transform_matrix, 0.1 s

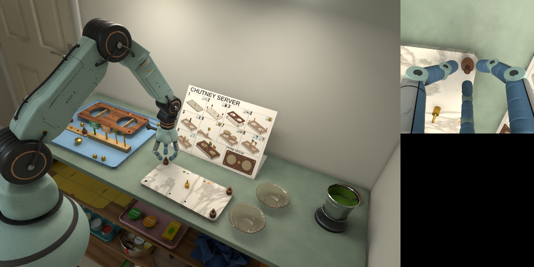R 473 -121 61, -2 3 -100, 90 -43 -3, 32, tips 0 -24 146, 21 12 147, -21 12 147. Base. Camera -316 -653 831, 74 36 -56, 48 -88 7
matrix: 0.431 0.902 -0.019 0.473 0.902 -0.430 0.028 -0.121 0.017 -0.029 -0.999 0.061; gripper: 0.032; thumb: 0.000 -0.024 0.146; index: 0.021 0.012 0.147; middle: -0.021 0.012 0.147
base: 0.000 0.000 0.000

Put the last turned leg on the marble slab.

matrix: 0.367 0.930 -0.020 0.472 0.930 -0.366 0.027 -0.106 0.017 -0.029 -0.999 0.104
